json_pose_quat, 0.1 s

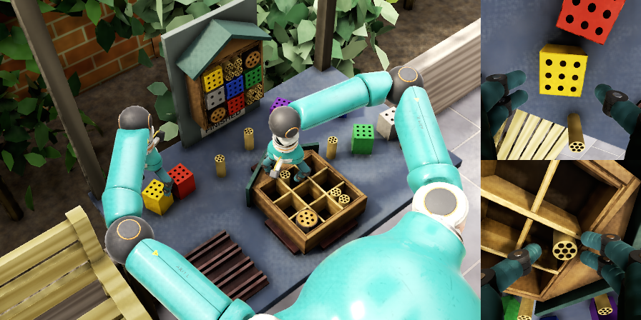R 468 -150 85, 10 -12 -99, 86 51 2, 41, tips 0 -29 145, 12 29 146, -12 28 147. L 652 143 98, 1 0 -100, -92 -39 -1, 72, tips 0 45 145, 12 -44 147, -12 -43 147. Base. Camera -215 451 1222, 54 -36 -76, -61 -79 -5
{"right": {"position": [0.468, -0.150, 0.085], "rotation": [0.074, 0.493, 0.867, -0.028], "gripper": 0.041, "thumb": [0.000, -0.029, 0.145], "index": [0.012, 0.029, 0.146], "middle": [-0.012, 0.028, 0.147]}, "left": {"position": [0.652, 0.143, 0.098], "rotation": [0.004, -0.834, 0.552, -0.003], "gripper": 0.072, "thumb": [0.000, 0.045, 0.145], "index": [0.012, -0.044, 0.147], "middle": [-0.012, -0.043, 0.147]}, "base": [0.000, 0.000, 0.000]}

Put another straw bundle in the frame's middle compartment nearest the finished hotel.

{"right": {"position": [0.469, -0.149, 0.087], "gripper": 0.044, "thumb": [0.000, -0.030, 0.145], "index": [0.012, 0.035, 0.147], "middle": [-0.012, 0.029, 0.146]}, "left": {"position": [0.652, 0.144, 0.098], "middle": [-0.012, -0.044, 0.147]}}
